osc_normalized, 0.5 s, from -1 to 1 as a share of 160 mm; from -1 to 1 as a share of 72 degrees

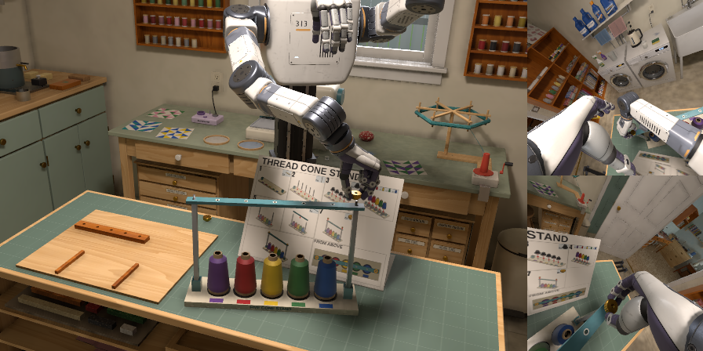R 663 -19 308, 1 0 -100, -18 98 0, 18, tips 15 29 124, 24 63 126, 6 61 126, -10 43 56, -22 42 51. L 558 -96 635, 0 0 -100, -100 0 0, 96, tips 15 12 123, 21 -106 124, 4 -106 125, -13 -107 122, -28 -104 102. Base. Camera 1734 -420 840, -90 15 -40, 16 99 2

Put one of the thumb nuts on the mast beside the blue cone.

[0.014, 0.006, -0.007, 0.019, 0.001, 0.000, 0.94, 0.000, 0.000, 0.000, 0.000, 0.000, 0.000, 0.000, 0.000, 0.000, 0.000, 0.000, 0.000, 0.000, 0.000, 0.000, 0.000, 0.000, 0.000, 0.000, 0.000, 0.000, -1.00, 0.000, 0.000, 0.000, 0.000, 0.000, 0.000, 0.000, 0.000, 0.000, 0.000, 0.000, 0.000, 0.000, 0.000, 0.000, 0.000, 0.000, 0.000]
